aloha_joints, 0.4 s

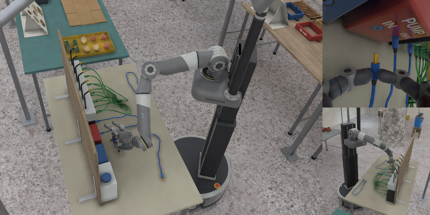R joints -18 94 50 86 88 -113 23, 573 351 863, 73 -35 -58, 34 -56 76, 7, tips 0 -18 158, 30 94 176, 0 12 161, -30 94 176. Torso joints 941. Base. Camera 231 1498 2454, 5 -68 -73, -98 -17 9
[-0.317, 1.634, 0.875, 1.503, 1.538, -1.968, 0.404, 0.04, 0.000, -0.018, 0.158, 0.030, 0.094, 0.176, 0.000, 0.012, 0.161, -0.030, 0.094, 0.176, 0.941, 0.000, 0.000, 0.000]

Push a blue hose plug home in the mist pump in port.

[-0.403, 1.683, 0.853, 1.343, 1.594, -2.037, 0.353, 0.00, 0.000, 0.001, 0.146, 0.030, 0.093, 0.176, 0.000, -0.018, 0.139, -0.030, 0.094, 0.176, 0.944, 0.000, 0.000, 0.000]
